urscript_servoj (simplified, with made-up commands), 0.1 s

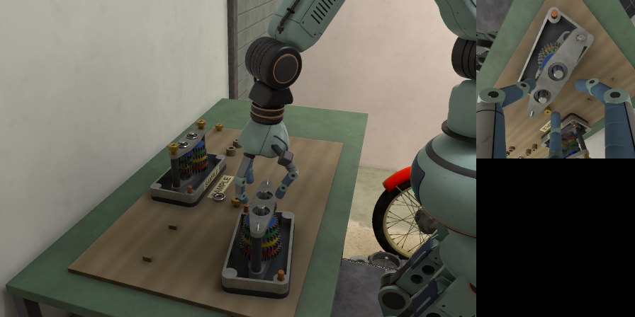R joints -39 32 105 -12 34 39, 395 312 929, 9 0 -100, 98 17 9, 67, tips 0 -42 147, 36 21 147, -35 21 146. Torso joints 303. Base. Camera 197 990 1353, 30 -84 -45, -94 -33 -1
servoj([-0.6838, 0.5637, 1.8367, -0.2123, 0.6009, 0.6817])
rq_move(134)
set_thumb([0.000, -0.042, 0.147])
set_index([0.036, 0.021, 0.147])
set_middle([-0.035, 0.021, 0.146])
set_torso([0.303])
set_base([0.000, 0.000, 0.0000])

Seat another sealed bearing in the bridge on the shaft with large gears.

servoj([-0.6860, 0.5314, 1.8332, -0.2025, 0.6354, 0.6718])
rq_move(135)
